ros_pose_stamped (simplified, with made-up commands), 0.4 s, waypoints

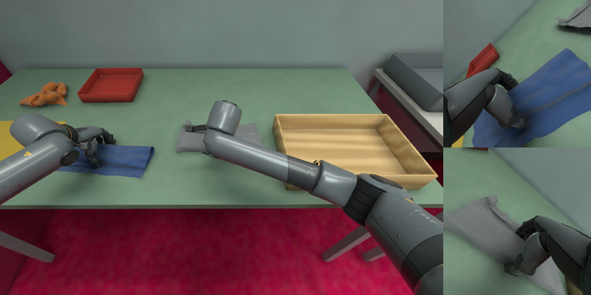R 611 9 18, 0 0 -100, 100 -3 0, 61, tips 17 8 124, 27 85 125, 6 86 125, -16 86 121. L 558 385 18, 0 0 -100, -100 7 0, 67, tips 17 -7 124, 28 -91 125, 6 -92 125, -16 -89 121. Base. Head 0 49. Camera 128 0 536, 66 0 -75, 0 -100 0
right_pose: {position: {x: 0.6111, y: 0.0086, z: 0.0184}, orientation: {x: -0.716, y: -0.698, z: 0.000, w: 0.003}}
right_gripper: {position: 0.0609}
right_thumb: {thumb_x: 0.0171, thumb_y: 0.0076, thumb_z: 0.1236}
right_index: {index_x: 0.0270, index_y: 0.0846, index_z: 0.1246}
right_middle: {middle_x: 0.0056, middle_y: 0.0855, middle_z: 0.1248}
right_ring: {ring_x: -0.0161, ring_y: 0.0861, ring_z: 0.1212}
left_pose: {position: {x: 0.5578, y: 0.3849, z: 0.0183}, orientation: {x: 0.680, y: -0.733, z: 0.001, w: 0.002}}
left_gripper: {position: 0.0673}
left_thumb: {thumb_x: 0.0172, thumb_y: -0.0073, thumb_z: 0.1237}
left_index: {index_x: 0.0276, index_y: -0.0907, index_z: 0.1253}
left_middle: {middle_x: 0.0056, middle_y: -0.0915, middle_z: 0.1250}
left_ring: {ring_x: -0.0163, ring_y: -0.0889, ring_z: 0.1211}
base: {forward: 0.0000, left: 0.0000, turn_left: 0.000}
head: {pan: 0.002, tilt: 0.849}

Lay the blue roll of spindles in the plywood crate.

right_pose: {position: {x: 0.6110, y: 0.0086, z: 0.0182}, orientation: {x: -0.716, y: -0.698, z: -0.003, w: 0.000}}
right_gripper: {position: 0.0459}
right_thumb: {thumb_x: 0.0161, thumb_y: 0.0075, thumb_z: 0.1236}
right_index: {index_x: 0.0269, index_y: 0.0788, index_z: 0.1246}
right_middle: {middle_x: 0.0056, middle_y: 0.0789, middle_z: 0.1249}
right_ring: {ring_x: -0.0159, ring_y: 0.0786, ring_z: 0.1212}
left_pose: {position: {x: 0.5586, y: 0.3847, z: 0.0185}, orientation: {x: 0.683, y: -0.731, z: 0.003, w: -0.001}}
left_gripper: {position: 0.0466}
left_thumb: {thumb_x: 0.0172, thumb_y: -0.0124, thumb_z: 0.1237}
left_index: {index_x: 0.0274, index_y: -0.0864, index_z: 0.1252}
left_middle: {middle_x: 0.0056, middle_y: -0.0835, middle_z: 0.1250}
left_ring: {ring_x: -0.0162, ring_y: -0.0825, ring_z: 0.1211}
base: {forward: 0.0000, left: 0.0000, turn_left: 0.001}
head: {pan: 0.003, tilt: 0.848}
